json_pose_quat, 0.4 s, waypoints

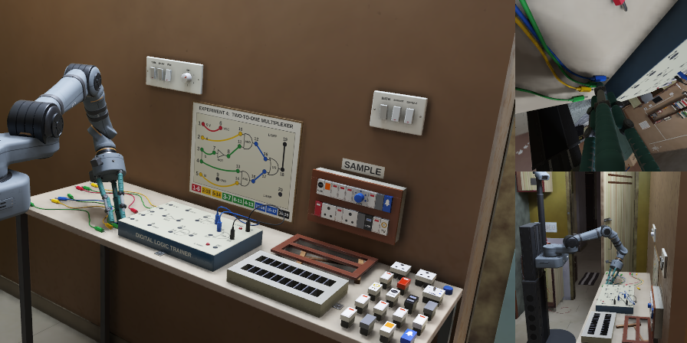R 508 -10 36, -34 -55 -76, 88 -47 -6, 25. Base. Camera -688 -1132 682, 84 46 -28, 49 -87 7
{"arm": {"position": [0.508, -0.010, 0.036], "rotation": [0.154, 0.798, 0.493, -0.309], "gripper": 0.025}, "base": [0.000, 0.000, 0.000]}

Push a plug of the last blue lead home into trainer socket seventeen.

{"arm": {"position": [0.527, -0.011, 0.036], "rotation": [0.155, 0.798, 0.493, -0.308]}}
